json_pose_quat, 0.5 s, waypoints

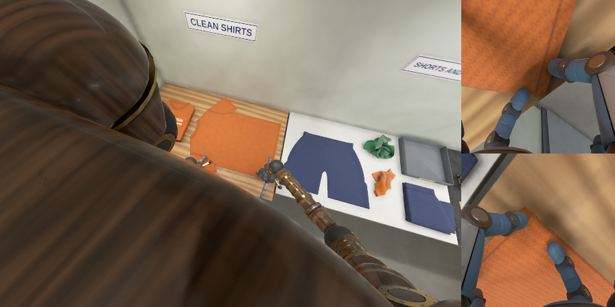R 403 -36 819, 0 0 -100, -36 93 0, 44, tips 0 -32 179, 146 0 157, 0 32 179, -146 0 157. L 120 359 819, 0 0 -100, 37 -93 0, 44, tips 0 32 178, 144 0 160, 0 -32 179, -146 0 157. Base. Head 38 70. Camera 74 33 1937, 27 21 -94, 61 -79 0
{"right": {"position": [0.403, -0.036, 0.819], "rotation": [0.000, 0.185, -0.983, 0.002], "gripper": 0.044, "thumb": [0.000, -0.032, 0.179], "index": [0.146, 0.000, 0.157], "middle": [0.000, 0.032, 0.179], "ring": [-0.146, 0.000, 0.157]}, "left": {"position": [0.120, 0.359, 0.819], "rotation": [0.001, -0.983, -0.186, 0.000], "gripper": 0.044, "thumb": [0.000, 0.032, 0.178], "index": [0.144, 0.000, 0.160], "middle": [0.000, -0.032, 0.179], "ring": [-0.146, 0.000, 0.157]}, "base": [0.000, 0.000, 0.000], "head": [0.655, 1.227]}

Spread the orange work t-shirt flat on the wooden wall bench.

{"right": {"position": [0.401, -0.033, 0.818], "gripper": 0.034, "thumb": [0.000, -0.027, 0.179], "middle": [0.000, 0.027, 0.178]}, "left": {"position": [0.120, 0.359, 0.818], "rotation": [0.002, -0.983, -0.186, 0.001], "gripper": 0.034, "thumb": [0.000, 0.027, 0.179], "index": [0.146, 0.000, 0.158], "middle": [0.000, -0.026, 0.179], "ring": [-0.146, 0.000, 0.158]}}
